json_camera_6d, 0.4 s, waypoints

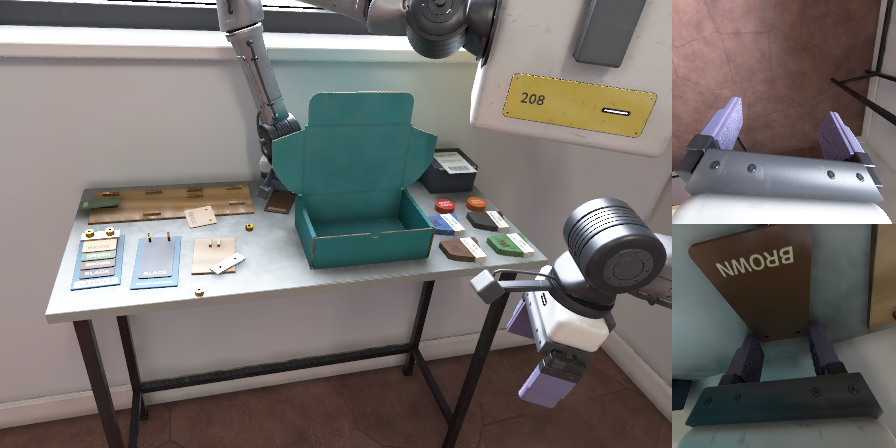R -122 -90 1179, -3 57 82, -99 -14 7, 57. L 233 159 585, -24 80 55, 16 -53 84, 94. Base. Camera 1395, 8 -83 -54
{"right": {"position": [-0.122, -0.090, 1.179], "rotation": [-0.155, 0.808, -0.568, -0.988, -0.142, 0.069], "gripper": 0.057}, "left": {"position": [0.233, 0.159, 0.585], "rotation": [-0.958, -0.286, 0.002, 0.159, -0.526, 0.835], "gripper": 0.094}, "base": [0.000, 0.000, 0.000]}

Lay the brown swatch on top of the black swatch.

{"right": {"position": [-0.123, -0.093, 1.177], "rotation": [-0.156, 0.808, -0.569, -0.987, -0.142, 0.069], "gripper": 0.045}, "left": {"position": [0.233, 0.159, 0.585], "rotation": [-0.958, -0.286, 0.002, 0.159, -0.526, 0.835], "gripper": 0.094}, "base": [0.000, 0.000, 0.000]}
